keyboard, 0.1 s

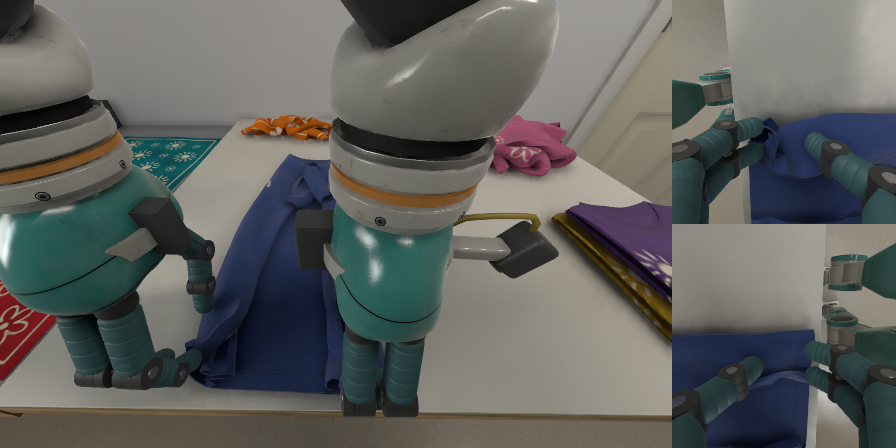R 23 209 83, -3 100 -4, 1 -4 -100, 33, tips 0 -26 146, 12 25 147, -12 24 147. L -130 208 97, 1 100 -3, 5 3 100, 33, tips 0 25 145, 12 -24 147, -12 -24 147. Base. Head 0 42. Camera 1049, 0 67 74, 100 0 0

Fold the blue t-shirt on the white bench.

R> x1 L> d2 f1
